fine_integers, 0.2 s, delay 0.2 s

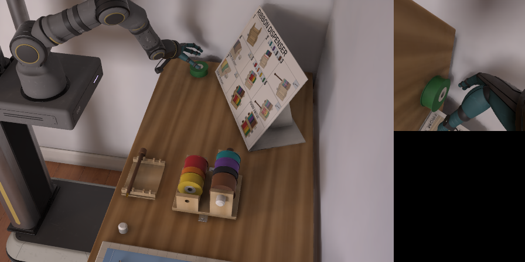R 476 366 43, 81 13 -58, -16 99 0, 81, tips 13 -9 104, 18 84 106, 3 88 106. Base. Camera 721 -986 1024, -13 70 -70, 98 18 0
47645,36604,4257,-1731,21819,926,8060,1285,-895,10376,1751,8413,10579,310,8756,10563,0,0,0

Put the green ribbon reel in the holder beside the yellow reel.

47498,36694,4061,-1921,21697,965,8040,1243,-812,10383,1766,8727,10480,314,8773,10562,-25,-1,0
